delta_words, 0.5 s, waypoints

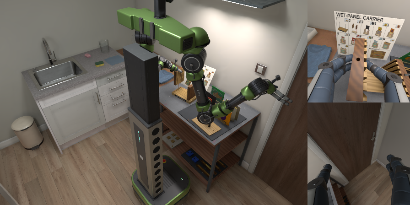R 706 771 999, 86 50 3, 3 0 -100, 126, tips 0 -75 146, 12 74 147, -12 74 147. L 201 1070 1799, 54 64 55, 71 1 -70, 22, tips 0 20 144, 12 -19 146, -12 -19 146. Base. Camera 1331, -2 63 78, 100 4 0

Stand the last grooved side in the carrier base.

R right 0 tipaway 0 L left 1 down 76 near 1 tipaway 0 close 15t500472487i500527488m500527487 B500500500
